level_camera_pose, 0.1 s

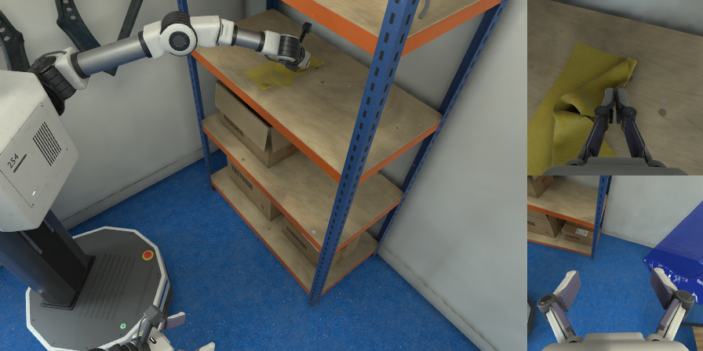R -133 830 243, 70 52 49, 69 -30 -66, 96. L 151 772 1136, 35 67 65, 84 7 -53, 2. Camera 1763, 1 78 63, 100 -1 0
R467708311570552549569470434096 L538693534535567565584507447002

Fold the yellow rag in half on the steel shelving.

R466707311570552549569470434096 L536685543545565561578505437005
